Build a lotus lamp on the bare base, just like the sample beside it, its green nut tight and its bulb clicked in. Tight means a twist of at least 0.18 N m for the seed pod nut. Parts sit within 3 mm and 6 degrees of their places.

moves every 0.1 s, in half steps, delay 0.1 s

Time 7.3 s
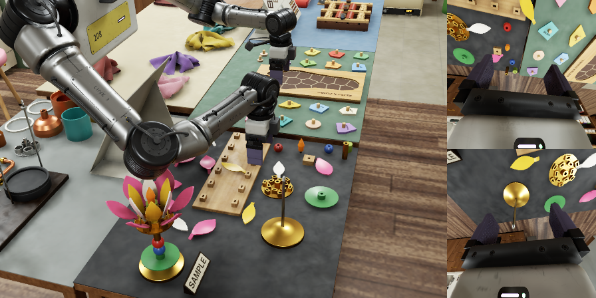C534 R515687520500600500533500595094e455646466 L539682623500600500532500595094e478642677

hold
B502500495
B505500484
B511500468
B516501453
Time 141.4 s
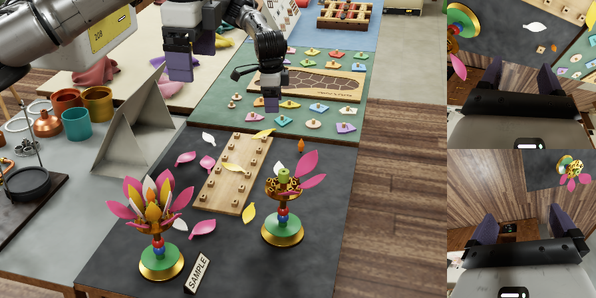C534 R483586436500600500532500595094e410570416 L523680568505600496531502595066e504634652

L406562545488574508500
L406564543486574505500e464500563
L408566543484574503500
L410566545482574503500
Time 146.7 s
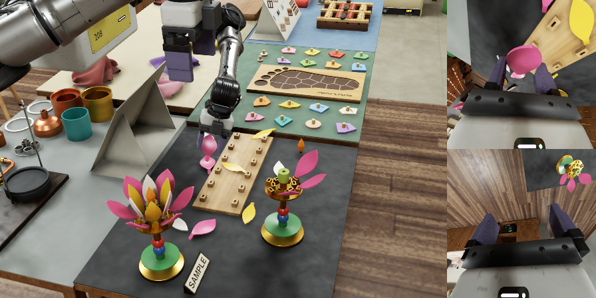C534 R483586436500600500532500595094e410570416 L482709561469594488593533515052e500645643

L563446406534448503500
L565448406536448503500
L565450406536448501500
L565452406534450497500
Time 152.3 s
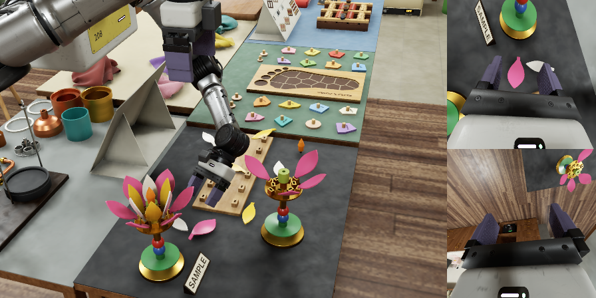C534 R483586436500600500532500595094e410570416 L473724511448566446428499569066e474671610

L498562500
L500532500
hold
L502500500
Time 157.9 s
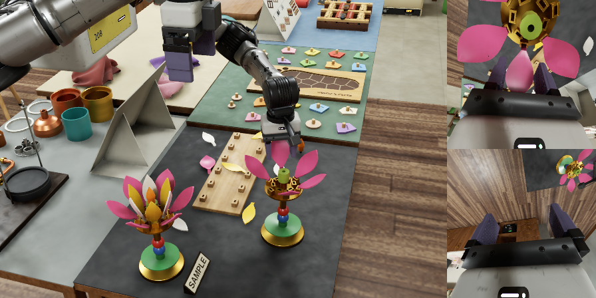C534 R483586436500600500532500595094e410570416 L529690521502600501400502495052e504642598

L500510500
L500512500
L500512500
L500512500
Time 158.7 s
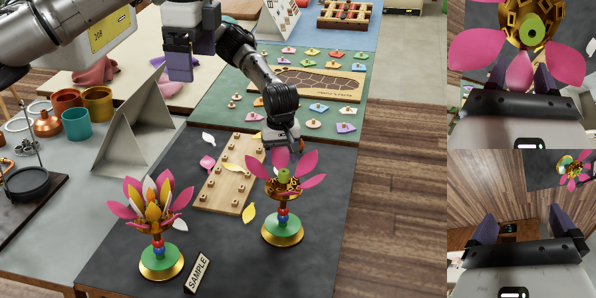C534 R483586436500600500532500595094e410570416 L529695521502600501400502495052e502644598

hold
hold
L500500500500500500512
hold
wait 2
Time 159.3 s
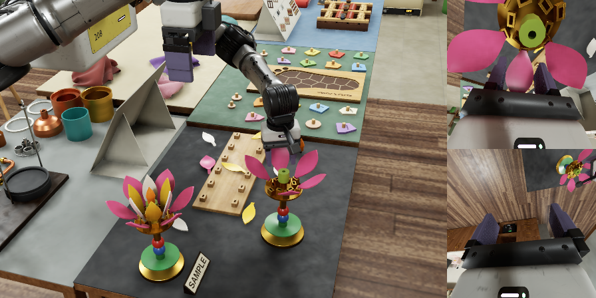C534 R483586436500600500532500595094e410570416 L529695521502600501400502495059e502644598

hold
hold
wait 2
L498474502
L494448508500504500500e517482517
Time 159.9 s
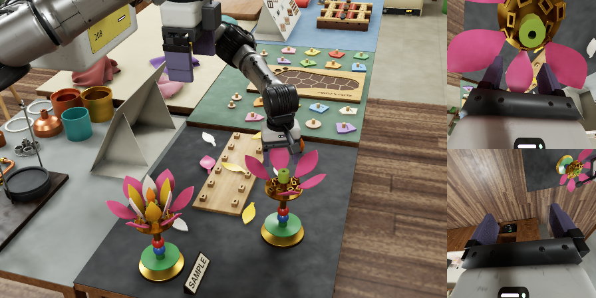C534 R483586436500600500532500595094e410570416 L528693521502600502400502495064e503644598

L479436529500520500500e524482543
L460442557500540502500e522490569
L441458582502560502500e517494591
L433476594502574502500e510494600
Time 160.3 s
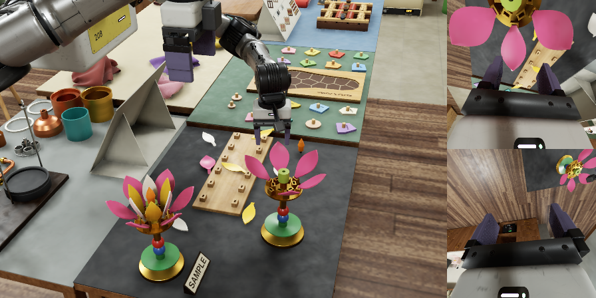C534 R483586436500600500532500595094e410570416 L521681532502600501403502523064e507641612

L430498598502580502500e504494604
L428516600502580502500e496494602
L430532598502580504500
L433544594502580504500
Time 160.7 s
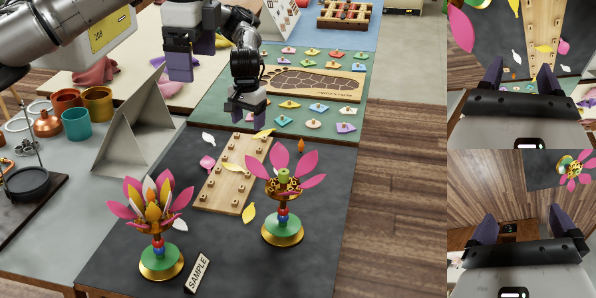C534 R483586436500600500532500595094e410570416 L505683553502600501432501573064e507640634

L435556590502580502500
L437566588502580502500
L443572582502578502500e477492571
L447576576500578502500e478490561
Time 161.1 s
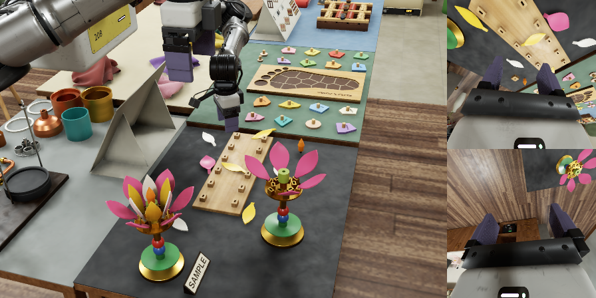C534 R483586436500600500532500595094e410570416 L492697572501600501486499599064e501639651

L449582572500578502500e476496551
L450588568500578502500e477502539
L454592564500578502500e479504529
L458596561500578500500e483508517
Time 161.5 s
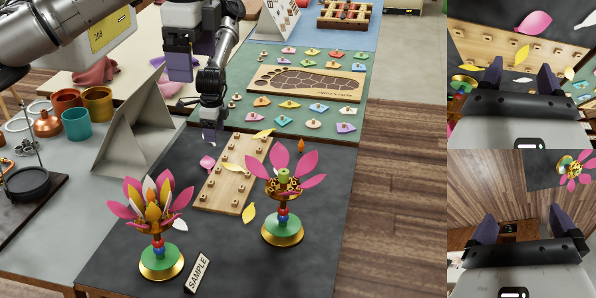C534 R483586436500600500532500595094e410570416 L481716587500600500544500590064e496639661

L462594553500572500500
L468588545500562500500
L479572531500540500500
L485554519500520502500
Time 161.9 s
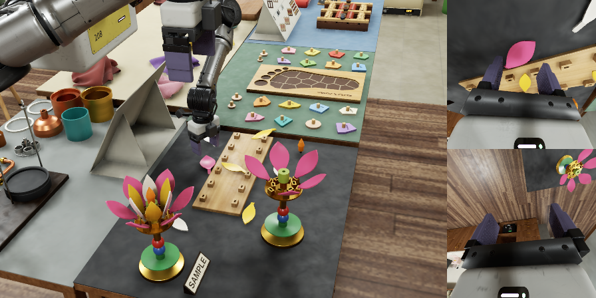C534 R483586436500600500532500595094e410570416 L474735596500600500579500562064e493642661

L494528508500508500500
hold
hold
hold
hold
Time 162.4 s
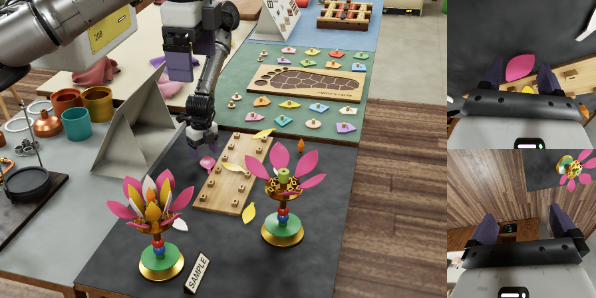C534 R483586436500600500532500595094e410570416 L473738597500600500581500559064e492644661

L500516498
L500532498
L500534498
L500526500
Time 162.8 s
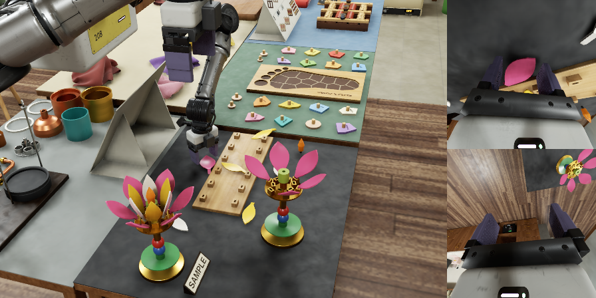C534 R483586436500600500532500595094e410570416 L473744597500600500581500559064e491646659

L500514500e502504488
L500504500e504498492
hold
L498500502502500502500
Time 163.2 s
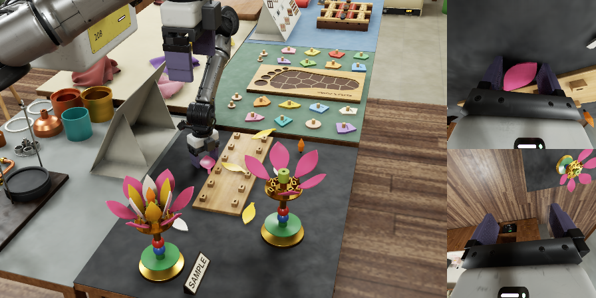C534 R483586436500600500532500595094e410570416 L473745597501600500581500559064e491647657

hold
L500500498500500500500
L500500500500500500486
L500500500
hold
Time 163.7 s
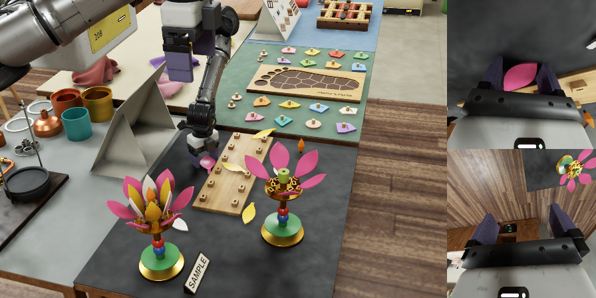C534 R483586436500600500532500595094e410570416 L473745597500600500581500559064e491647657

hold
hold
hold
hold
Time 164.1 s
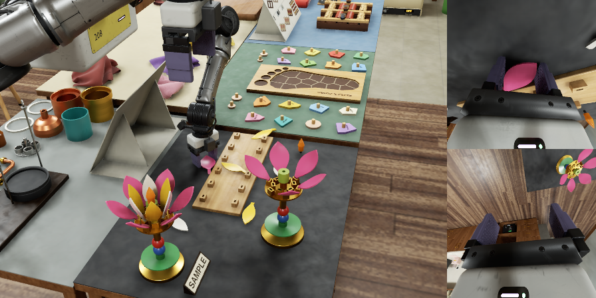C534 R483586436500600500532500595094e410570416 L473745597500600500581500559055e491647657

hold
L500472500
L502442494500498500500
L511422472496484504500
L520412447494468512500
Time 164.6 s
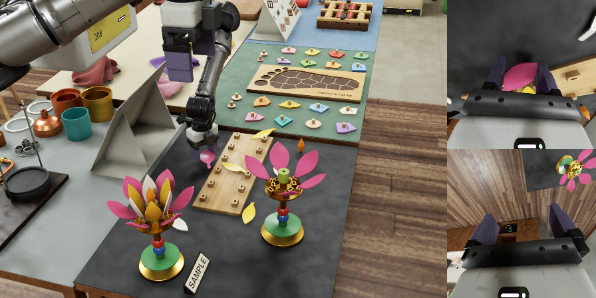C534 R483586436500600500532500595094e410570416 L474735595499600499578502563055e493643660

L525408427491454518500e528474491
L529408417491446522500
L531410411493442526500
L531414409495442528500
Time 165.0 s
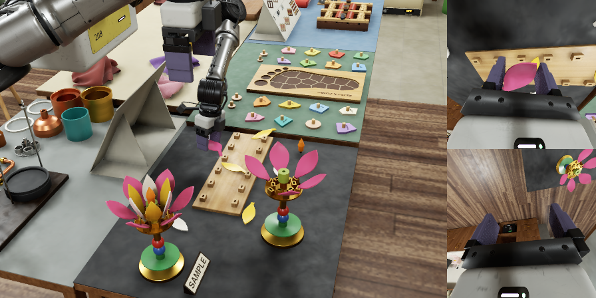C534 R483586436500600500532500595094e410570416 L480715578485598490547516587055e499638657

L531418405497442528500
L533420403499442528500
L534422401501442530500e528494441
L536426399503444532500
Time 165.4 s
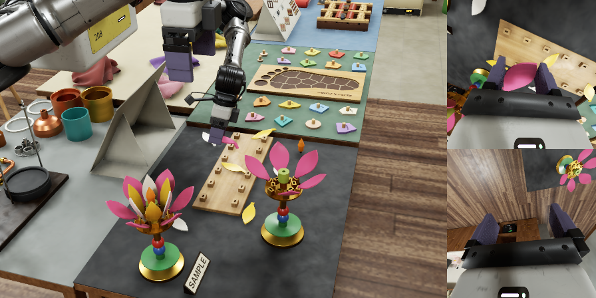C534 R483586436500600500532500595094e410570416 L487697557471593480501521598055e504638646

L538430397505446534500
L536432395507446536500
L536436393509448536500
L538440393511450536500
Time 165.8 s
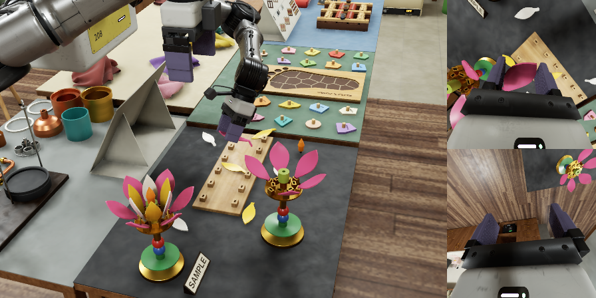C534 R483586436500600500532500595094e410570416 L495682534457585470458510590055e509638629

L540444391515452539500
L540450389515452541500e508486398
L540456385517454541500
L540466387517458539500
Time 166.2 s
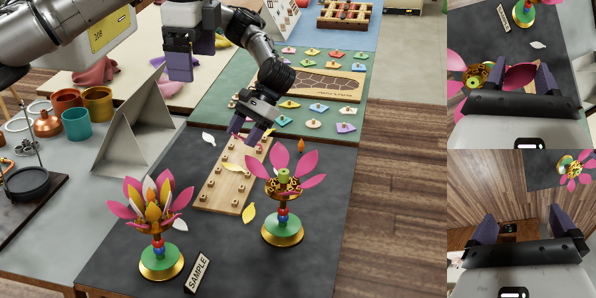C534 R483586436500600500532500595094e410570416 L505671510444573461430483569055e510635607

L536484401515468531500
L529502421511478520500
L520522453506488510500
L509536478
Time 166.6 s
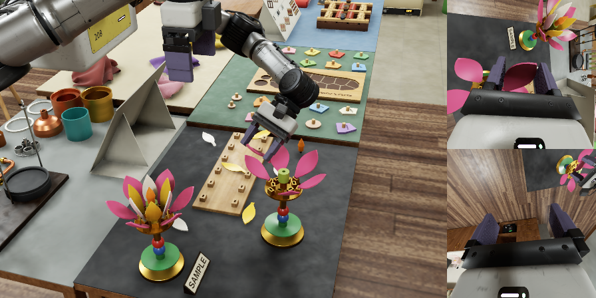C534 R483586436500600500532500595094e410570416 L511670493439566457424464554055e507632587

L502528496
L502510500
hold
hold
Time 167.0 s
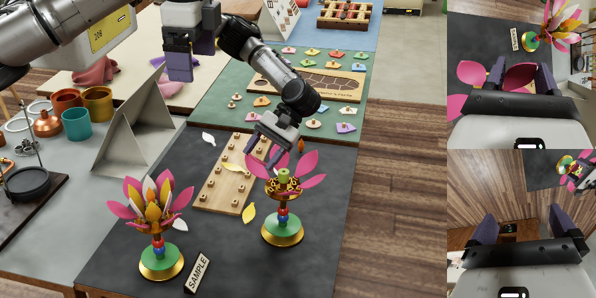C534 R483586436500600500532500595094e410570416 L511674492439566457423465553055e506633586

L500528500498502500500
L500554502498504498500
L498560502
L500550500
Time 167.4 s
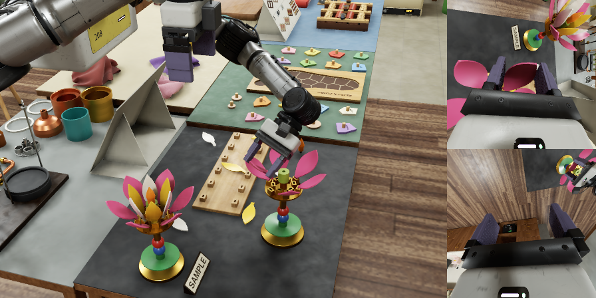C534 R483586436500600500532500595094e410570416 L511683492439566457424465555055e503636583

L502528500
hold
hold
L500500500
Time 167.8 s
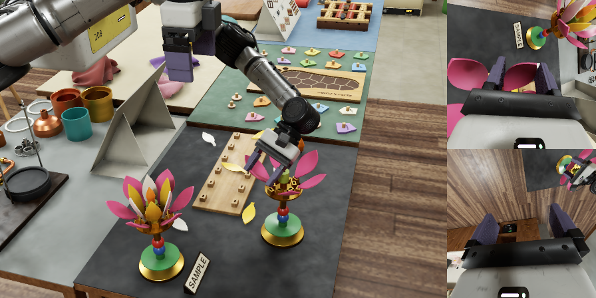C534 R483586436500600500532500595094e410570416 L511686492439567457424466555055e501637582

hold
L500502500
L500504500502500502500
L500508500
L500510498500500500500
L500512500
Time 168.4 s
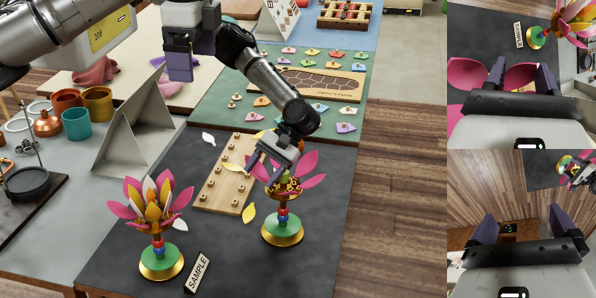C534 R483586436500600500532500595094e410570416 L512688492438566458424465555055e500637580

L500512500
L500512500
L500510500
L500510500
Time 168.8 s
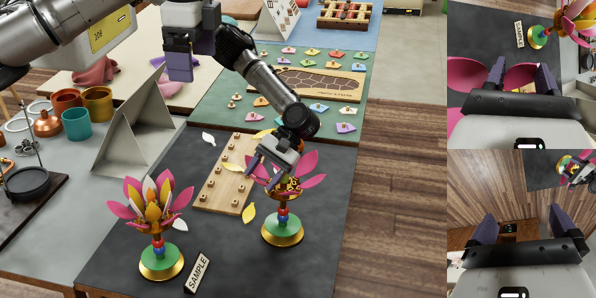C534 R483586436500600500532500595094e410570416 L511690492439566458424465555055e499638579

L500510500
L500508500
hold
hold
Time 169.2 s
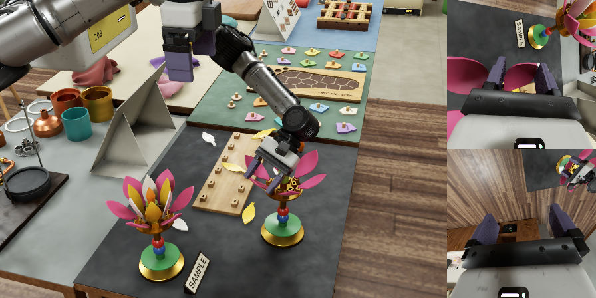C534 R483586436500600500532500595094e410570416 L511692492438566458424465555055e499638578

L502502502500500500510
L502502502500500500509
hold
hold
hold
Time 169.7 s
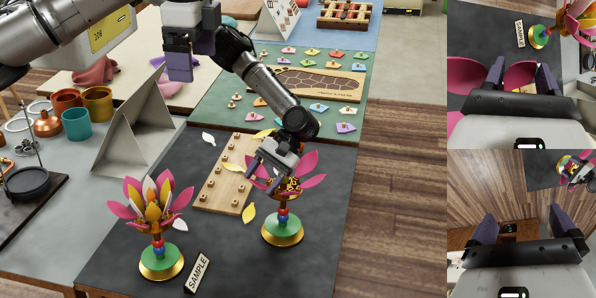C534 R483586436500600500532500595094e410570416 L512692492438566457424465555064e499638578

hold
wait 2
L516480513
L529462527498502496500
L524456549493508486500e543492578
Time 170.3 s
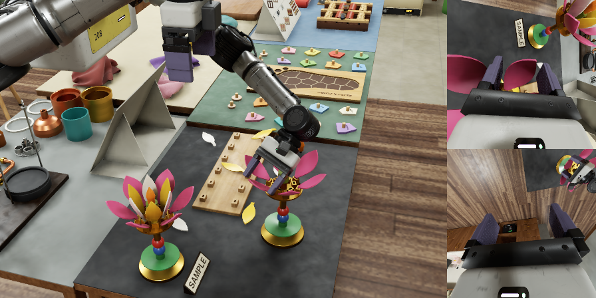C534 R483586436500600500532500595094e410570416 L513689494439566457424465555064e501637582

L508458562487514476500
L495464580483518463500
L487472596478526453500
L482488609476532445500
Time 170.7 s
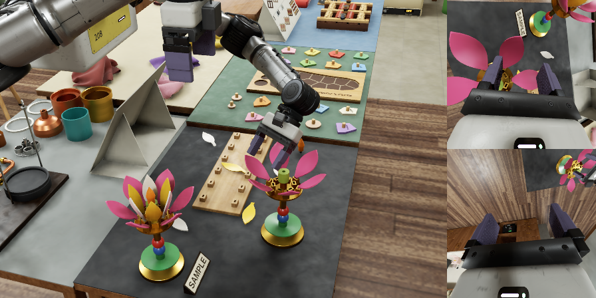C534 R483586436500600500532500595094e410570416 L515681509450575456426489566064e510637609

L478506617478538439500
L474524619482542437500
L472542615488544436500e484490621
L474556611492544436500e476492609
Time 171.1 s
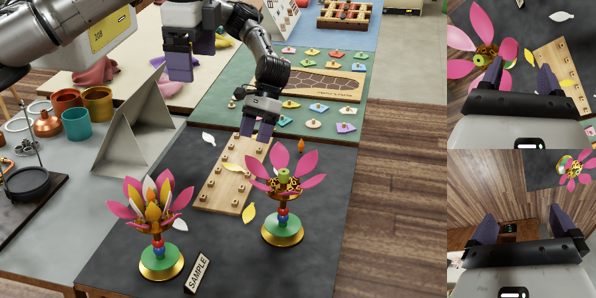C534 R483586436500600500532500595094e410570416 L510683534476586455453530583064e508636638

L476568603496544438500e469498595
L477578597502546438500
L479584591508546436500
L481590587512546436500
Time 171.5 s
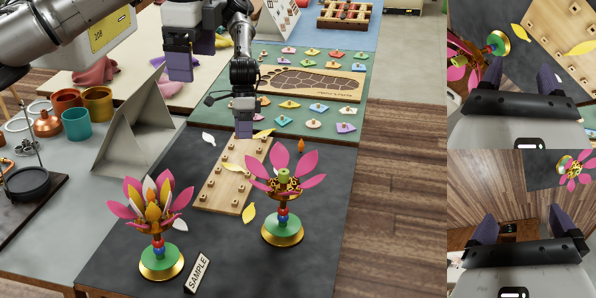C534 R483586436500600500532500595094e410570416 L504698556504591458502542591064e500637656

L483596581516546439500
L485598574520544441500e459532527
L488596562524538447500e464534511
L490588550522532455500e466536501
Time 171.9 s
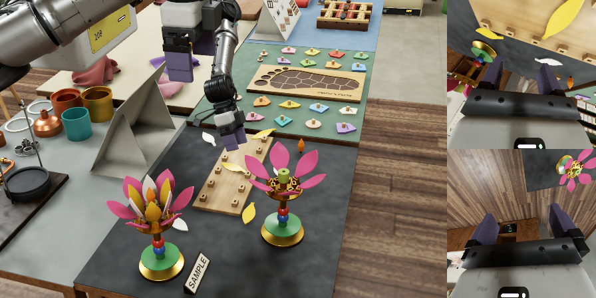C534 R483586436500600500532500595094e410570416 L500720573532588464547518586064e491643663

L493572534515520473500e474530495
L495550520508508486500e482522493
L500524508502502494500e492510496
Le498502500
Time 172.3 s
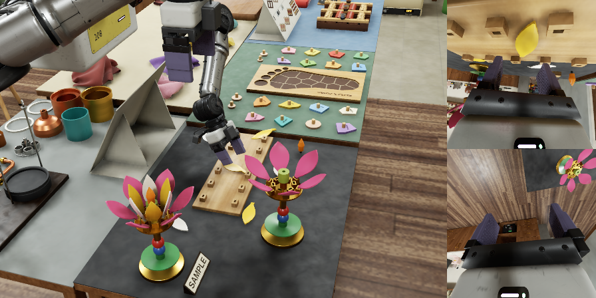C534 R483586436500600500532500595094e410570416 L499733580543584468560500580064e487648662

hold
hold
L500504500500500500483
L502508500
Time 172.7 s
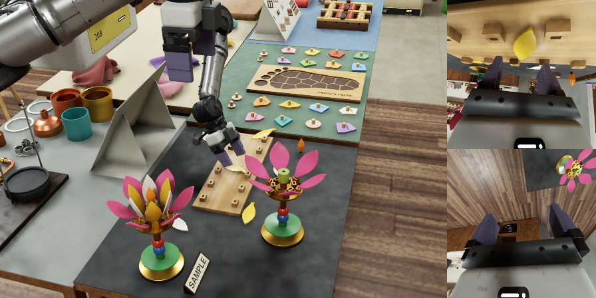C534 R483586436500600500532500595094e410570416 L499734580543584468560500580064e487648662

L500510498
L500510498
L500512498500498500500
L500514500
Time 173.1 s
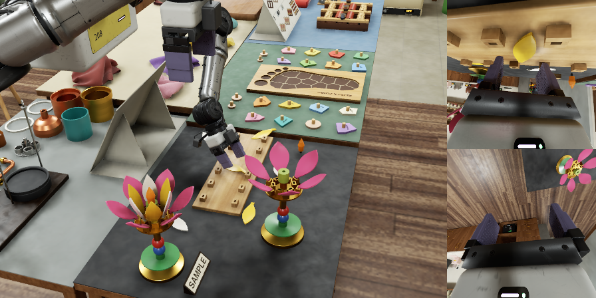C534 R483586436500600500532500595094e410570416 L499736580543584468560500580053e486650661

L500518500
L500520500
L500514500
L500504500
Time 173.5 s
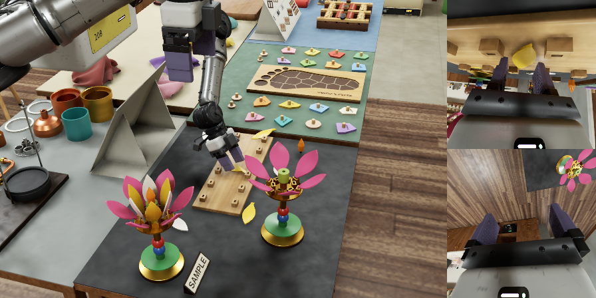C534 R483586436500600500532500595094e410570416 L499740580544584468559500581047e485652659

hold
hold
L500500500500500500483
hold
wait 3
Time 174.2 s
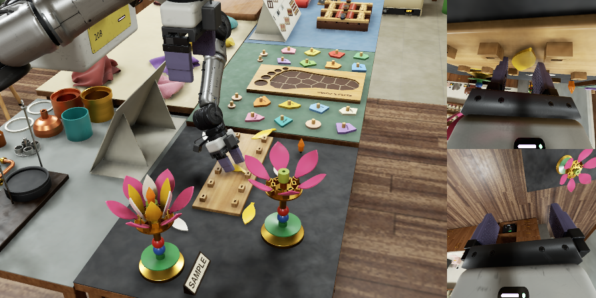C534 R483586436500600500532500595094e410570416 L499740580544584468559500581037e485652659

hold
hold
hold
L500474500
L500444498500500502500
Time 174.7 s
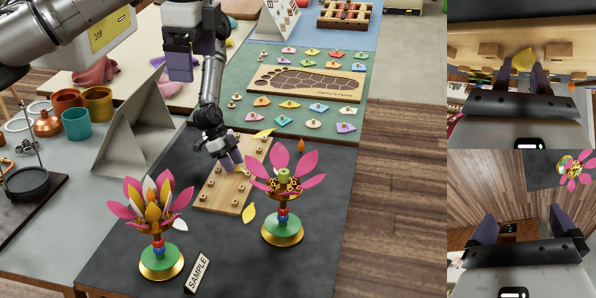C534 R483586436500600500532500595094e410570416 L499738580544584468559500581036e485651660

L500418496496494508500e521462527
L495402486487486516500e523458527
L487394472479474525500e519462523
L480390457475466535500
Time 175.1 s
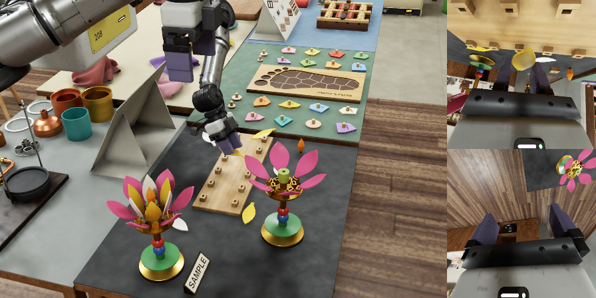C534 R483586436500600500532500595094e410570416 L497717577538586465549514586036e489642666

L478394441475462539500
L479400429477462541500
L479406415478462543500e530504455
L483412409480462543500e532508439
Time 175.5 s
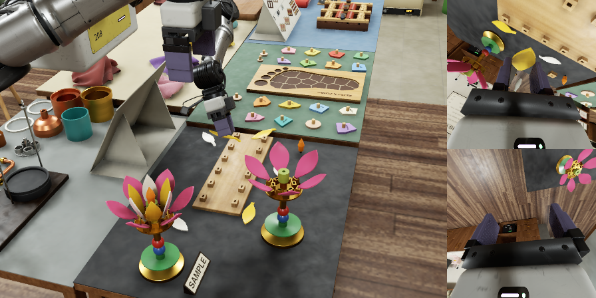C534 R483586436500600500532500595094e410570416 L493695562522588458515540591036e494641661

L491422404482462543500e531516427
L500428398484462543500e529518415
L512436392486462546500e527516407
L522444391488464546500
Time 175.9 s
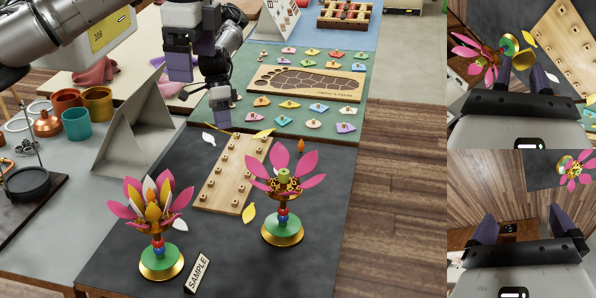C534 R483586436500600500532500595094e410570416 L493679540506587451474548584036e500645643

L536456391492464546500
L548468394494464546500
L564480398496464548500
L575494407498464548500
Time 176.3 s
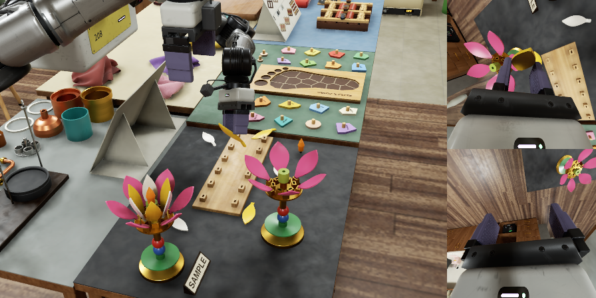C534 R483586436500600500532500595094e410570416 L503672517488584447437535570036e503646622

L585514417500464548500
L587530429502464546500e497492416
L578550449505470538500e495492428
L563568466505478530500
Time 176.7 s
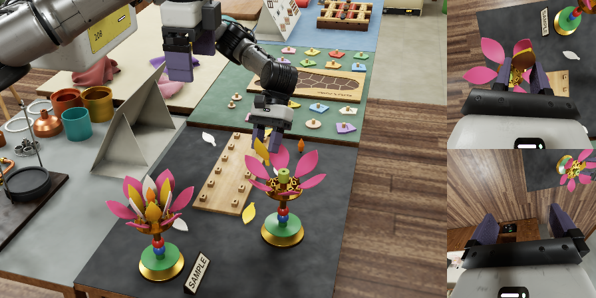C534 R483586436500600500532500595094e410570416 L521677501473578444414508551036e503645603

L537570485503488516500
L514556497
L506536504500498498500
hold
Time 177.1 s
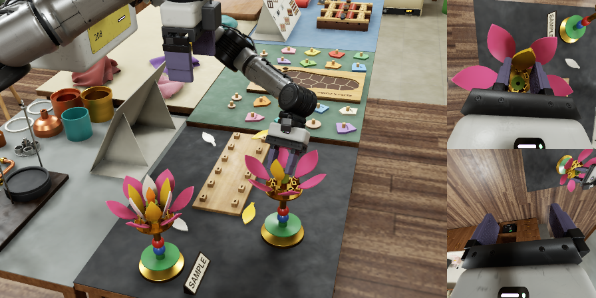C534 R483586436500600500532500595094e410570416 L526689499470576443411500546036e500647597

hold
L500500500
hold
L500502500502500500500
L502504500
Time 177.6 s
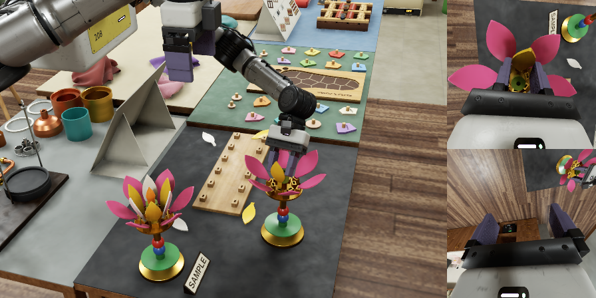C534 R483586436500600500532500595094e410570416 L526689499471577443411501546036e500647597

L502506500
L500510502500500498500
L500512502
L500512500
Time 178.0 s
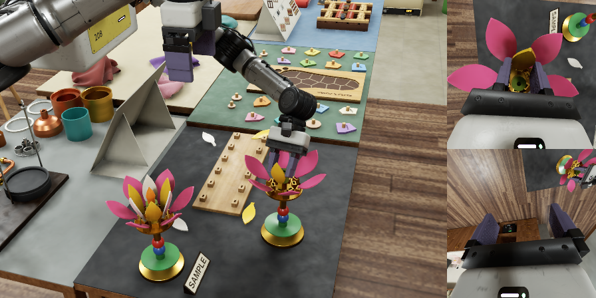C534 R483586436500600500532500595094e410570416 L526691499472577443411501546036e499647597

L500512500
L500510500
L500510500
L500512500
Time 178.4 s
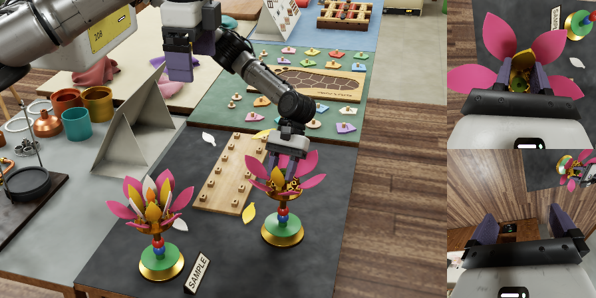C534 R483586436500600500532500595094e410570416 L526693499472577443411501546036e499648596

hold
hold
hold
L500506502
L502508502
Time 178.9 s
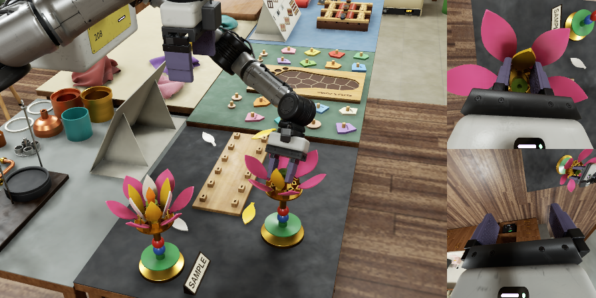C534 R483586436500600500532500595094e410570416 L526694499471577443411501546036e498648596

hold
L500508502
hold
hold
